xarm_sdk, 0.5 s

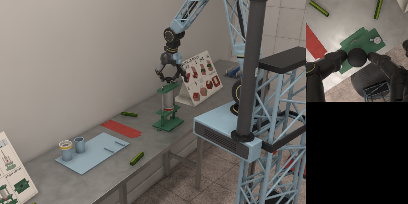R 596 -2 1076, 26 -10 -96, -42 -91 -2, 40, tips 0 -32 175, 30 95 176, 0 31 178, -30 96 176. Base. Camera -696 1162 1729, 70 -57 -42, -64 -77 -1
arm.set_servo_cartesian([596.2, -2.0, 1076.4, -179.0, -16.4, -25.0])
arm.set_gripper_position(223)
arm.move_thumb(0.0, -32.0, 175.2)
arm.move_index(30.3, 95.2, 175.5)
arm.move_middle(0.0, 31.3, 177.8)
arm.move_ring(-30.3, 95.9, 175.6)
base.move(0.0, 0.0, 0.0)

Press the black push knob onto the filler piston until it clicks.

arm.set_servo_cartesian([596.5, -1.9, 1082.8, -179.0, -16.4, -25.0])
arm.set_gripper_position(347)
arm.move_thumb(0.0, -44.2, 175.2)
arm.move_index(30.3, 123.1, 158.2)
arm.move_middle(0.0, 42.5, 177.8)
arm.move_ring(-30.3, 123.7, 157.6)
